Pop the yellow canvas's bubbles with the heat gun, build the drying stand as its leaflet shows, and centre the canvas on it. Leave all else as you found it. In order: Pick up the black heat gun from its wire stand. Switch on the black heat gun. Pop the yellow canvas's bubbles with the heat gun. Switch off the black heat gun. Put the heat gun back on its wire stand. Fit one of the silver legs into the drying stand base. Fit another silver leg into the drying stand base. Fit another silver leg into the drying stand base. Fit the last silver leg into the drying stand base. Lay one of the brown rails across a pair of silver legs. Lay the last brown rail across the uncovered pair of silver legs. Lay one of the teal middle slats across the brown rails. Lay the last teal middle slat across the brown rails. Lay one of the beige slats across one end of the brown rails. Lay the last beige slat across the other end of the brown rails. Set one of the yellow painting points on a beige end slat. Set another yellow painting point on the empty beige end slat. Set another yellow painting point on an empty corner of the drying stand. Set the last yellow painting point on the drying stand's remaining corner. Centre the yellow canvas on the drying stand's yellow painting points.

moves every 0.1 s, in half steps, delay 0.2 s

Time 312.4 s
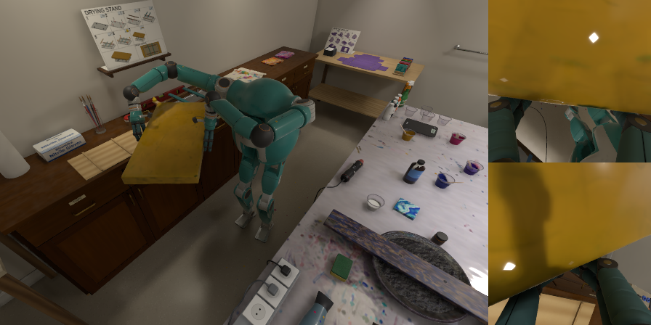C542 R372679495516585449488451414000t500495644i512504647m488504646e399626591 L455679493481598499491499600112t500563646i512435647m488433647e517634441

hold
hold
hold
hold
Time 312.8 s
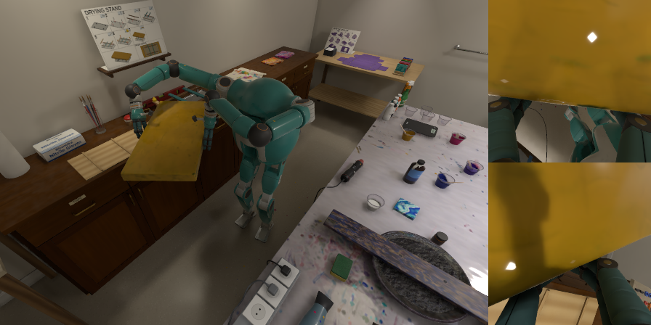C542 R372679496516585450488451414000t500495644i512504647m488504646e399626592 L454679494481598500491499600112t500563646i512435647m488433647e517634441

hold
hold
B499500498
B496499491
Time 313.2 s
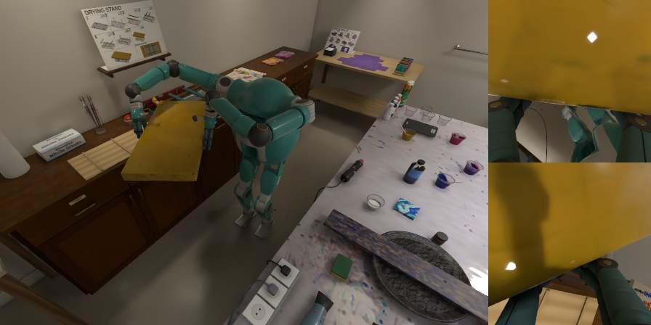C542 R372679497516585450488451414000t500495644i512504647m488504646e399626592 L455679494481598500491499600112t500563646i512435647m488433647e517634441

B490498479
B484497466
B479497455
B475496445
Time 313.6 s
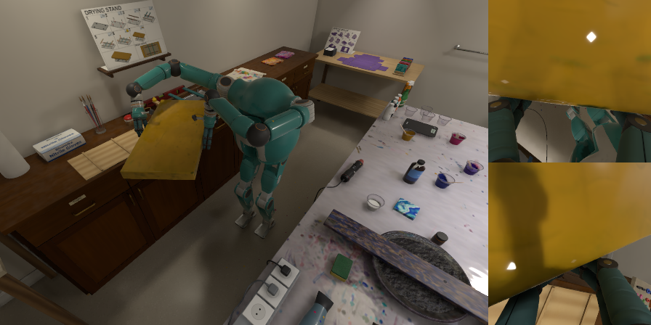C542 R371679509513585449482451414000t500495644i512504647m488504646e404626603 L453679502481598501497498600112t500563647i512435647m488433647e513634446

B471496437
B468496431
B466496427
B466496424
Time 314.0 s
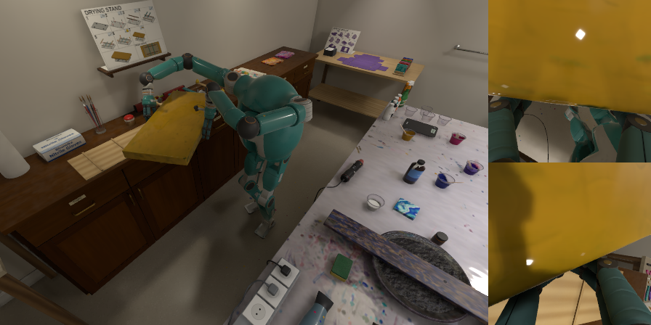C542 R374679550503585447467451419000t500495644i512504647m488504646e424626636 L453679528481598505516499599112t500563647i512435647m488433647e501634461

B466496425
B467495427
B469495432
B472496438
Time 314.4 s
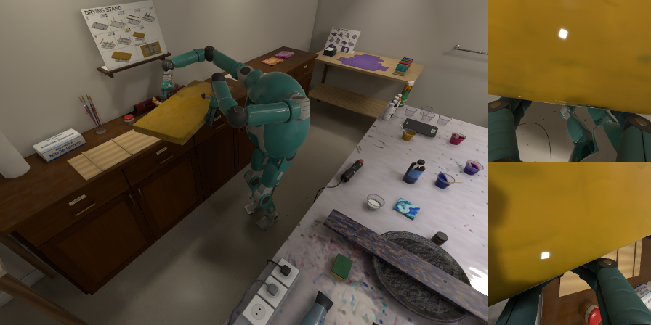C542 R388679599491585448449451429000t500495644i512504647m488504646e456626670 L460679558483598508538499592112t500563647i512435647m488433647e491634483

B475497447
B480497457
B485498468
B491499480
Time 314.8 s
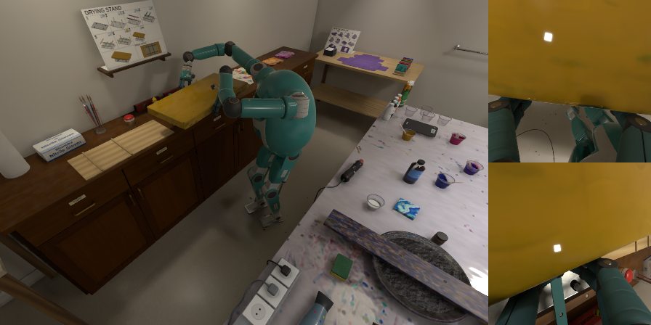C542 R404679629483585450439451438000t500495644i512504647m488504646e484626691 L469679578484598511552499585112t500563646i512435647m488433647e488634499

B497499492
hold
hold
hold
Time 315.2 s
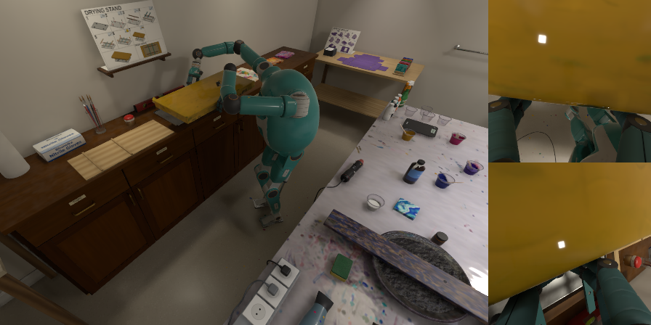C542 R410679638480585451436451441000t500495644i512504646m488504646e490626694 L472679583485598512556499583112t500563647i512435647m488433647e487634503

hold
hold
B503496500
B507489500
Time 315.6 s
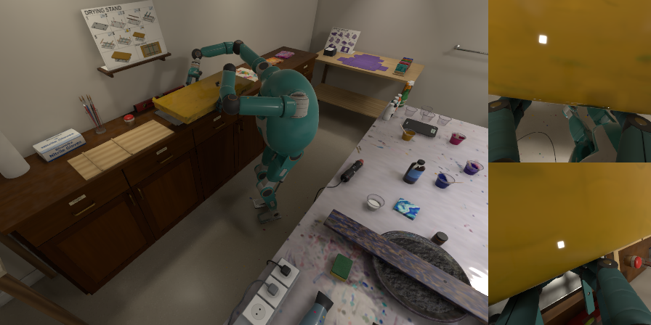C542 R409679638481585451436451441000t500495644i512504647m488504646e490626694 L472679583485598512556499583112t500563647i512435647m488433647e487634503

B511481500
B514475499
B517471499
B519469499
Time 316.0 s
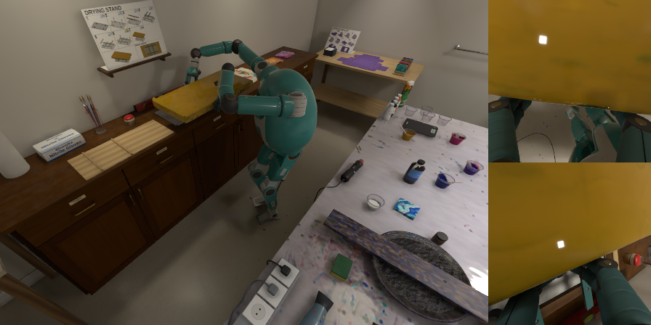C542 R404679642481585451436451441000t500495644i512504647m488504646e484626700 L467679587485598512556498583112t500563647i512435647m488433647e481634509

B519469499
B518471499
B515475499
B512480499
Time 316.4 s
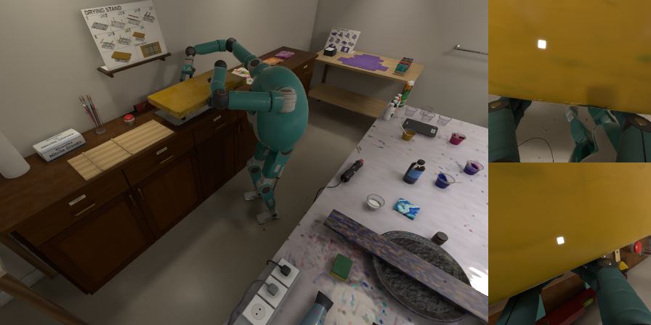C542 R393679653481585451436451441000t500495644i512504647m488504646e473626711 L455679599485598512557499582112t500563646i512435647m488433647e469634520

B507487500
B503494500
hold
hold
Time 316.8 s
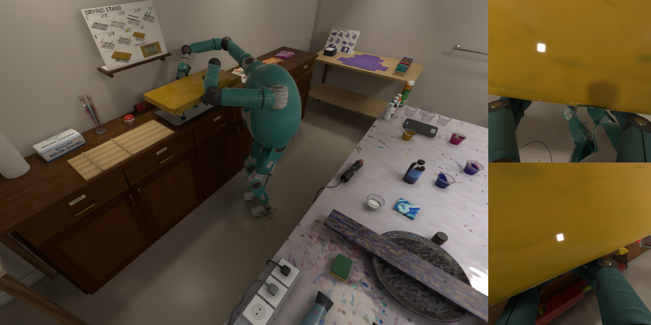C542 R386679660481585451436451441000t500495644i512504647m488504646e468626716 L448679606485598512557499582112t500563646i512435647m488433647e463634525

hold
hold
hold
hold
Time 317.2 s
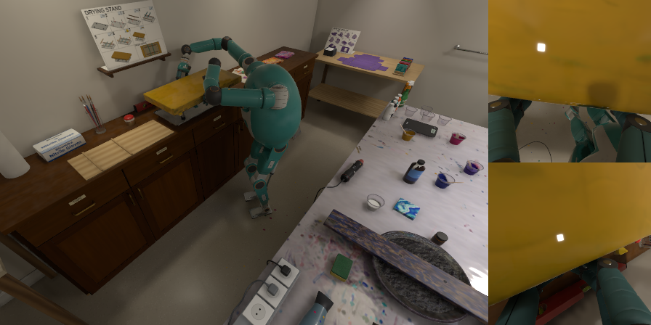C542 R387679660480585451436451441000t500495644i512504647m488504646e468626716 L449679605485598512557499582112t500563646i512435647m488433647e464634525

hold
R500502492 L472496520
R482506504 L454500531
R471510509 L443504537
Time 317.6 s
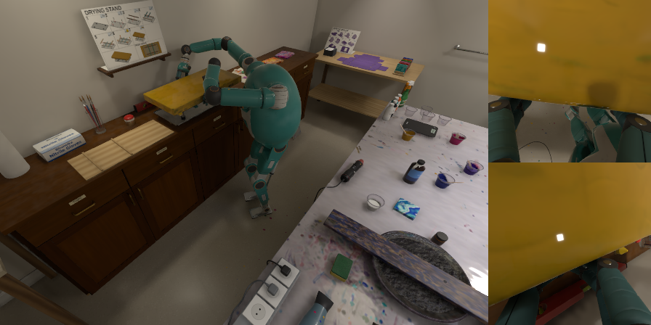C542 R386679660480585451436451441000t500495644i512504647m488504646e467626716 L448679605485598512557499582112t500563646i512435647m488433647e463634526

R466510510 L438504538
R466510510 L440504540
R466510510 L442502540
R474508505 L447500536
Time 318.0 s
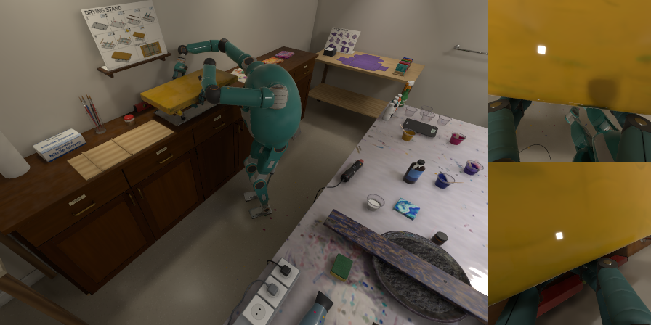C542 R375682667480585451436451441000t500495644i512504647m488504646e460630712 L437682612485598512557498582112t500563646i512435647m488433647e463635533

R484506500 L455500529
R496502491 L470496519
L482492512
R512496478
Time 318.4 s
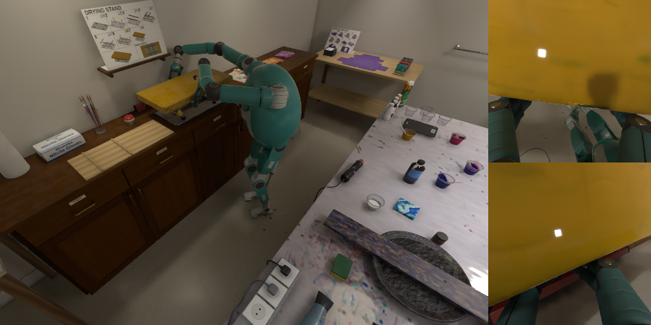C542 R369683672481585451435451441000t500495644i512504647m488504646e455633708 L431683617485598512557498582112t500563646i512435647m488433647e463636539

L487492509
hold
hold
R512508478 L486502507
R511516476 L486510507
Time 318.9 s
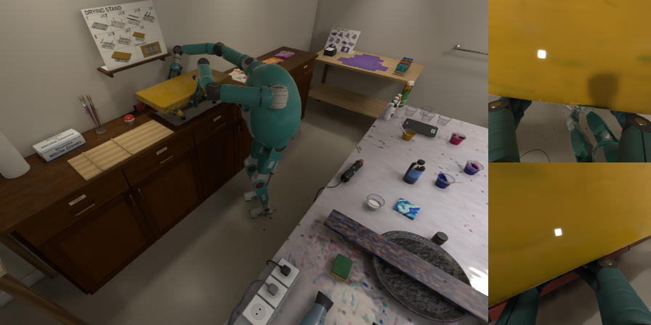C542 R369683672480585451435451441000t500495644i512504647m488504646e455633707 L430683617485598512557499582112t500563646i512435647m488433647e463635539

R511518476 L486514507
R512516478 L485510509
R514516479 L487510509
R514514477 L487508509
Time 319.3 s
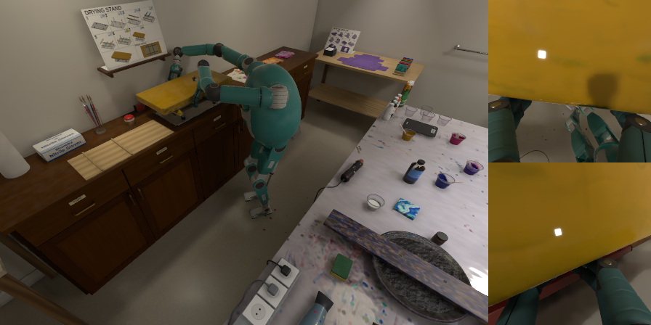C542 R368687672480585451435451441000t500495644i512504647m488504646e455635707 L430687617485598512557499582112t500563646i512435647m488433647e462638539

R512514476 L488508507
R512514476 L488508507
R514512479 L488506507
hold
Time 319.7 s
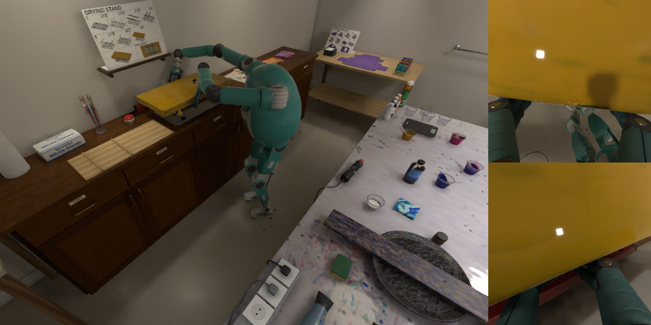C542 R368690672480585451436451441000t500495644i512504646m488504646e455636707 L430690617484598512557499582113t500564646i512434647m488433647e462639539

hold
hold
R511496480 L488488507
R511486480 L490478508
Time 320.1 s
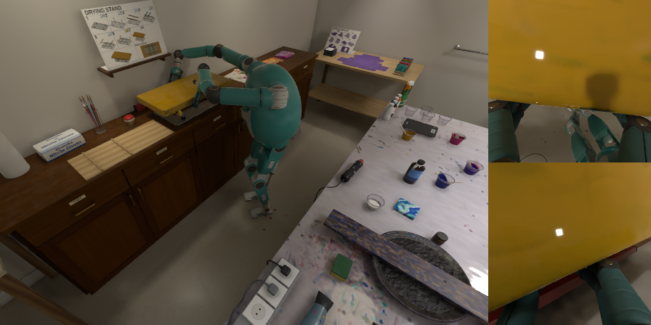C542 R368690672480585450435451442000t500495644i512505647m488504646e455636707 L430691617484598513557498582116t500566646i512433647m488433647e462640538

R518482480 L494476509
R522484479 L500480508
R525496478 L502492509
R520508478 L498502508
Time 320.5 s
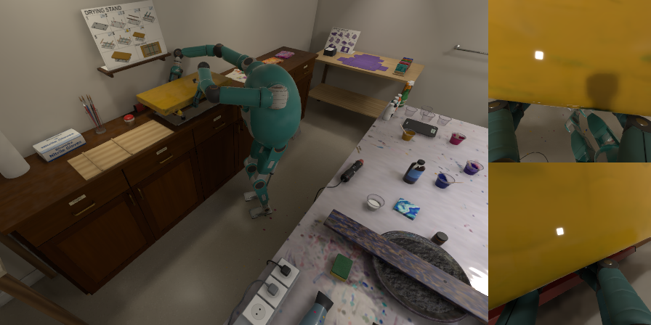C542 R369688671480585451435451441000t500495644i512505647m488504646e455635708 L431688617484598513557498582116t500566646i512433647m488433647e462638538

R516514479 L492508508
R514514479 L490508508
L490502508
R513506481 L490498508500498500500
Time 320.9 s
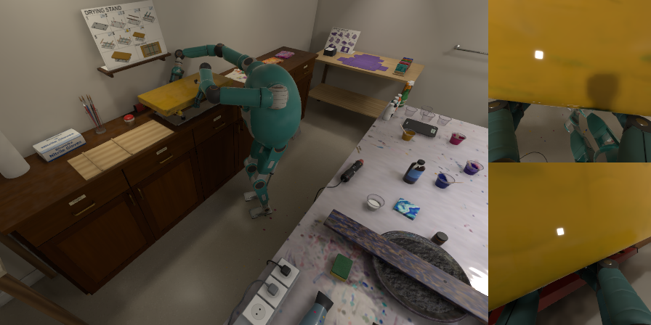C542 R370690671480585451435451441000t500495644i512504647m488504646e456636709 L432691617484598513557498582116t500566646i512432647m488433647e462639538

R511506480501492498500
hold
hold
hold
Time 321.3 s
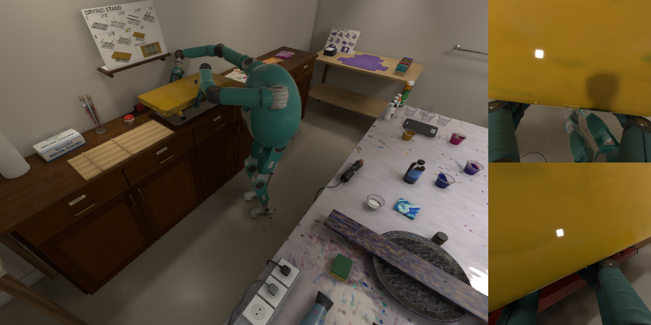C542 R370690671481585451436451441000t500495644i512505647m488504646e456636709 L433691617485598513557498582116t500566646i512432647m488433647e462639538

R508506486e499494498 L491498504
R503506490 L496498501
R498504493 L498498499
R494500498501496502500 L503498497
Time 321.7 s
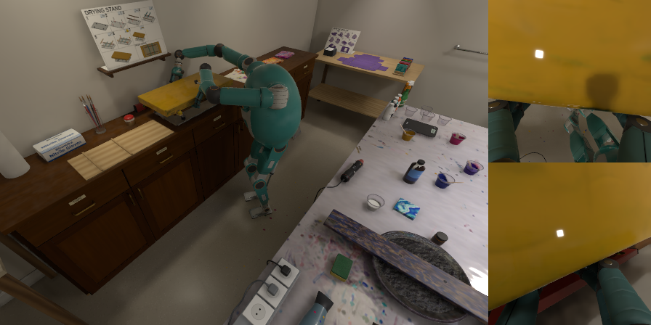C542 R370691671482585450436451441000t500495644i512504647m488504646e455635708 L433691617484598513557498582116t500566646i512433647m488433647e463639538

R494484513504498507500 L514490487
R501464529510498511500 L526480478
R515444537508498508500 L528456479t500501500
R532434537 L521434485500500500500
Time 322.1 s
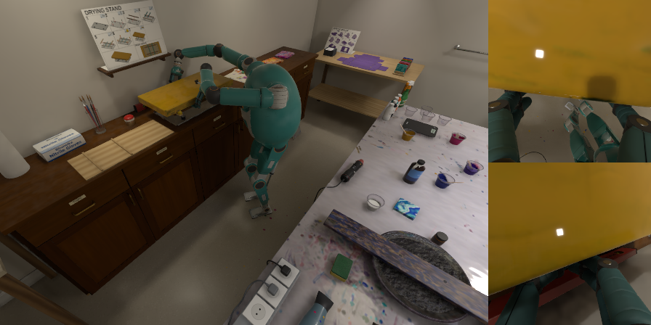C542 R370686675479586453440451437000t500495644i512504646m488504646e456634709 L436687614484598513556498583117t500567646i512433647m488433647e463638534

R537430539 L516422488t500501500
R536432536 L513422489
R533440531500500500500 L511432490
R528448526 L508448494
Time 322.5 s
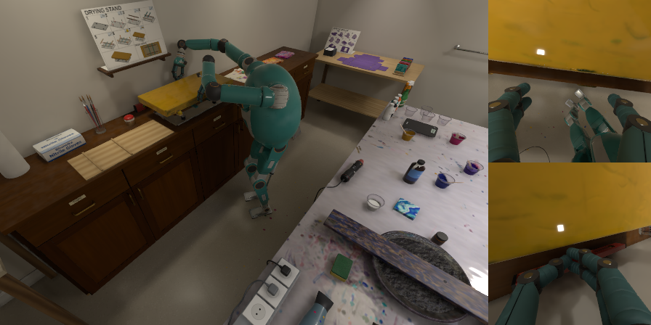C542 R378671683478586454440451437000t500495644i512504646m488504646e464627714 L440671611484598513556498583118t500568645i512433647m488433647e464629532

R516470517 L505470497
R505490505
hold
hold
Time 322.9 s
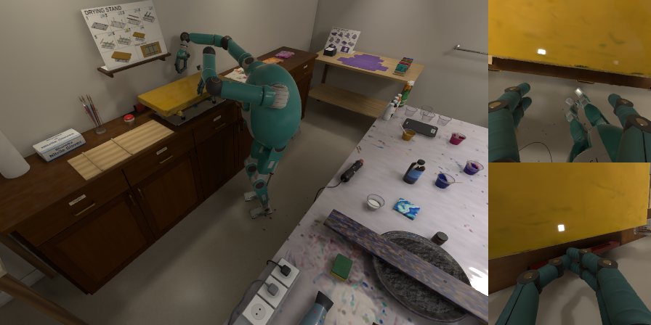C542 R381666686478586454440451437000t500495644i512504646m488504646e468625716 L441665610484598513556498583118t500568645i512433647m488433647e464625532

R524488496t500500501i500499500m500501500 L510474492t500504500i500496500m500496500e501492496
R552476493t500484506i500515505m500516505 L521446485t500507500i500493500m500493500
R571466490t500456508i500540507m500547507 L526430478
R581462482t500440502i500562501m500561502 L528428479m500497500e517448482
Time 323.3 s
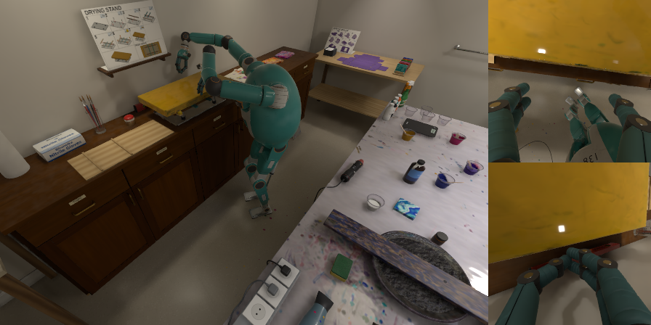C542 R386663685478586454440451437000t500492646i512506648m488507647e473623718 L442660609484598513556498583126t500572645i512429647m488429646e465623530

R584462472t500448495i500548498m500545498 L524436479e519440482
R581462466t500469493i500535493m500531493 L521444483e518452486
R577464458t500486495 L511470490
R574462453 L502488499
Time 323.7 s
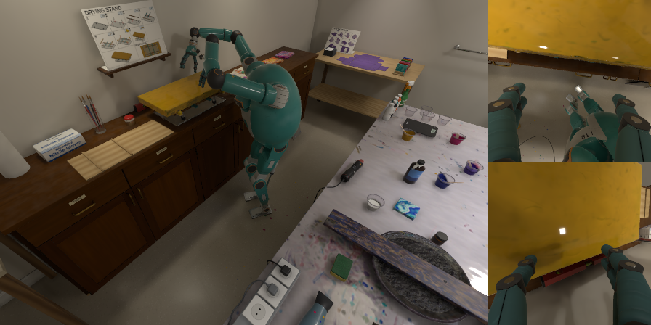C542 R404655680478586454440451437118t500430648i512565650m488565650e489616723 L448646604484598513556498583126t500575645i512426647m488426646e468612527

R573470449e546494506
R572466447
R572466447
R571466450
